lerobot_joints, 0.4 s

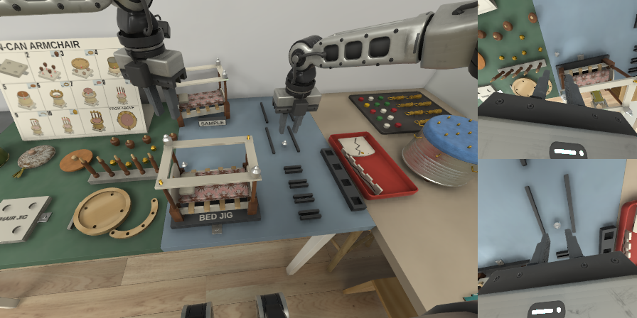R joints 104 29 -123 72 -69 69 37, 543 -206 74, -1 0 -100, -1 -100 0, 30. L joints 112 25 -108 84 -69 85 28, 490 109 197, -1 0 -100, -44 -90 1, 30. Torso joints 373. Base. Head -6 49. Camera 118 -9 444, 66 -7 -75, -11 -99 0
{"right_j1.pos": 103.6, "right_j2.pos": 28.8, "right_j3.pos": -123.5, "right_j4.pos": 72.3, "right_j5.pos": -69.0, "right_j6.pos": 69.3, "right_j7.pos": 36.8, "right_grip.pos": 28, "left_j1.pos": 112.0, "left_j2.pos": 25.5, "left_j3.pos": -107.6, "left_j4.pos": 84.0, "left_j5.pos": -69.1, "left_j6.pos": 84.8, "left_j7.pos": 28.1, "left_grip.pos": 28, "t1.pos": 373.3, "forward.pos": 0.0, "left.pos": 0.0, "turn_left.pos": 0.0, "pan.pos": -6.4, "tilt.pos": 48.7}

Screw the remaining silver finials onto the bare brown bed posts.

{"right_j1.pos": 100.5, "right_j2.pos": 28.2, "right_j3.pos": -124.0, "right_j4.pos": 71.5, "right_j5.pos": -70.5, "right_j6.pos": 66.2, "right_j7.pos": 36.7, "right_grip.pos": 28, "left_j1.pos": 106.1, "left_j2.pos": 24.4, "left_j3.pos": -115.2, "left_j4.pos": 86.2, "left_j5.pos": -73.3, "left_j6.pos": 73.2, "left_j7.pos": 54.2, "left_grip.pos": 28, "t1.pos": 373.5, "forward.pos": 0.0, "left.pos": 0.1, "turn_left.pos": 0.0, "pan.pos": -6.4, "tilt.pos": 48.7}
